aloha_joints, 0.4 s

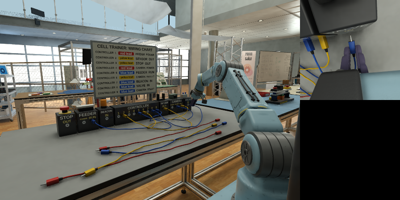R joints 42 53 13 53 -10 62 -56, 685 -394 62, 45 1 -89, 1 -100 -1, 12. Torso joints 457. Base. Camera -112 507 293, 81 -56 -17, -57 -82 -1
[0.726, 0.927, 0.225, 0.926, -0.169, 1.078, -0.976, 0.17, 0.457, 0.000, 0.000, 0.000]

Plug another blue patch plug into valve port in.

[0.710, 0.957, 0.217, 0.866, -0.182, 1.111, -0.976, 0.00, 0.457, 0.000, 0.000, 0.000]
